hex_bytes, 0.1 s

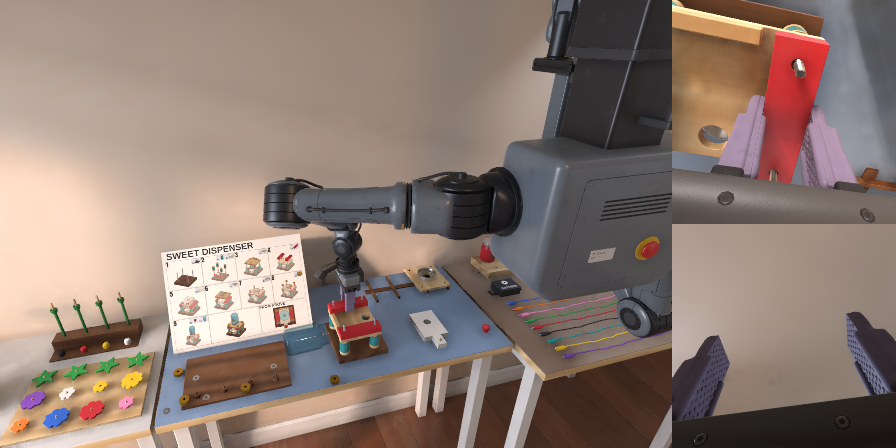R 598 373 1229, -27 -30 91, -87 49 -9, 94. L 19 743 953, 0 100 0, -29 0 96, 31. Base. Camera 845, -1 44 90, 100 2 0

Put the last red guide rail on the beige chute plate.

8008008008008008000008028018118008008007DD800800800
